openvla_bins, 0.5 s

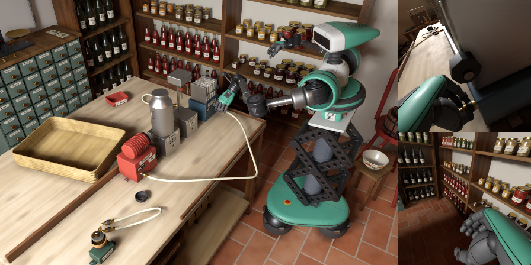R 472 -520 2235, -54 63 56, -9 -71 70, 31, tips 15 24 124, 21 70 126, 4 70 125, -12 70 122, -27 73 109. L 118 -148 2055, -27 63 72, 56 -50 66, 12, tips 15 -30 125, 20 -60 127, 1 -54 126, -13 -51 122, -31 -54 110. Base. Camera 1192, 0 -79 -61

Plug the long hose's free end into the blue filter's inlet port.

128 128 128 128 128 128 82 128 128 128 128 128 128 128 128 128 128 128 128 128 128 128 146 114 100 130 130 130 91 124 168 142 129 100 135 128 106 132 128 107 128 128 111 128 128 128 128
